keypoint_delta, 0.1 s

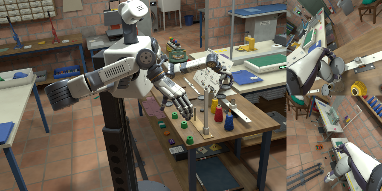R 72 499 864, 0 100 -1, 82 0 -57, 96, tips 15 -12 123, 21 106 124, 4 106 125, -13 107 122, -28 104 102. L 483 790 1661, 0 100 0, -92 0 -39, 64, tips 15 -6 124, 24 -85 126, 6 -86 125, -10 -42 56, -22 -42 51. Base. Camera 976, -4 44 90, 100 10 0

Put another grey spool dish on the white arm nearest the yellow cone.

R500502496499499501499499501t500500500 L501504499515501506487501495t501482499i499510500m500510499r500500500l500500500
